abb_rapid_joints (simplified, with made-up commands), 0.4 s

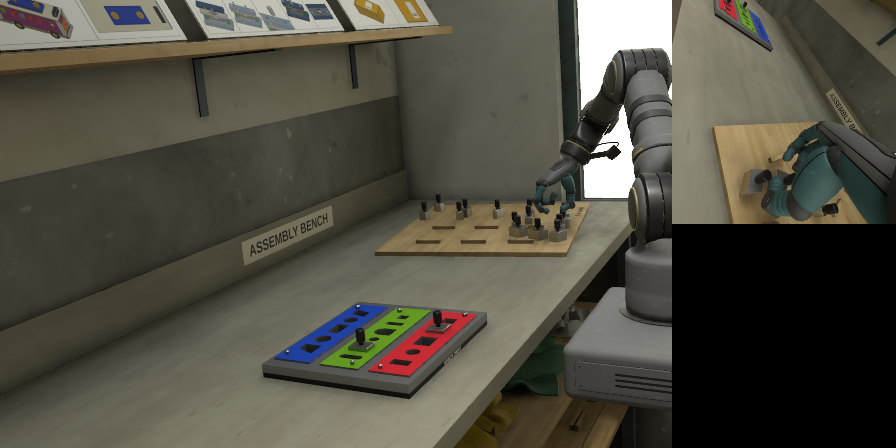R joints 68 39 4 75 35 80 -115, 338 -363 67, 2 2 -100, 76 65 3, 13, tips 14 22 90, 15 57 92, 5 37 62. Torso joints 443. Base. Camera -129 1218 433, 52 -83 -21, -85 -51 -10
MoveAbsJ [68.3,39.1,4.3,74.6,34.9,80.1,-115.4], v10, fine, tool0;
g_MoveTo 12.7;
Set_thumb [14.3,21.7,90.5];
Set_index [14.6,57.2,91.7];
Set_middle [5.4,36.7,62.4];
Set_torso [442.8];
Set_base [0.0,0.0,0.0];

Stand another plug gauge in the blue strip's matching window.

MoveAbsJ [68.7,40.9,4.3,76.8,35.3,76.8,-117.7], v60, fine, tool0;
Set_thumb [14.3,21.8,90.5];
Set_index [14.7,56.8,91.7];
Set_middle [5.4,36.8,62.1];
Set_base [0.0,0.1,0.0];
